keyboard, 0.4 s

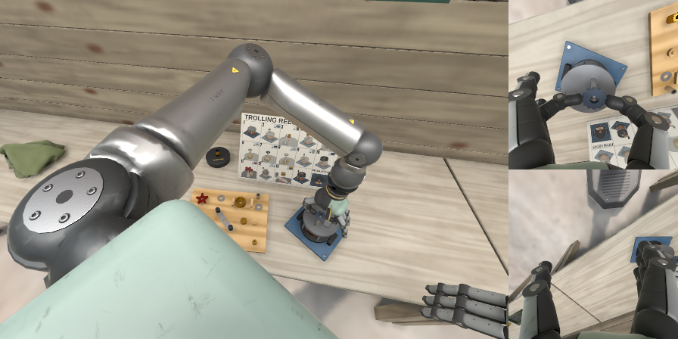R 372 423 -9, 0 100 0, -75 0 66, 126, tips 0 -75 145, 23 74 147, 0 74 147, -23 74 147. L 218 609 288, -2 100 -2, -88 -1 48, 31, tips 0 26 129, 23 -83 142, 0 -22 130, -23 -82 143. Base. Head 41 51. Camera 1604, 0 78 63, 100 0 0

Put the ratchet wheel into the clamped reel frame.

L> f10 x15
